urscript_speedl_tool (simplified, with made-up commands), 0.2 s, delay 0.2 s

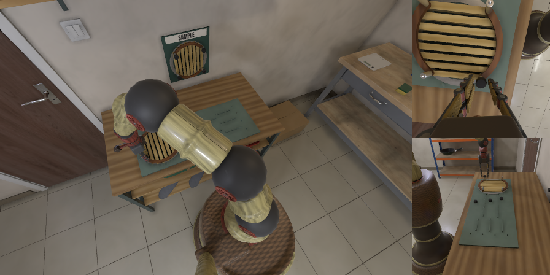R -338 863 389, -1 100 0, 52 1 -85, 36. Camera 938, 0 86 51, 100 -1 0

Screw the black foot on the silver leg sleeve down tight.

speedl(in_tool([-0.001, 0.001, -0.001, 0.01, 0.00, -2.10]), a=5)
rq_move(186)
